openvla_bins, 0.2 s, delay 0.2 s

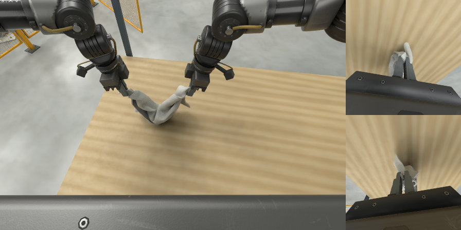R 65 -87 622, -22 49 84, -6 85 -52, 8. L -176 -85 623, 15 52 84, 1 -85 52, 5. Base. Head 0 58. Camera 673, 0 -53 -85

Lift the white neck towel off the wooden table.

132 130 121 127 127 124 18 132 131 121 128 128 127 0 128 128 128 128 128
